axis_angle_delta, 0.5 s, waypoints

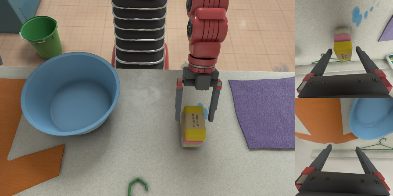R 743 -315 1137, 49 -7 -87, 14 99 0, 80. L 791 181 961, 56 0 -83, 0 100 0, 80. Camera 1034 45 1497, -49 1 -87, -1 100 2

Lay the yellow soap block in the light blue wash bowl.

right rotation: -0.65 0.63 0.42 0.2
left position: 0.0 -0.1 0.4; rotation: 0.05 0.97 0.22 0.2; gripper: 4.2
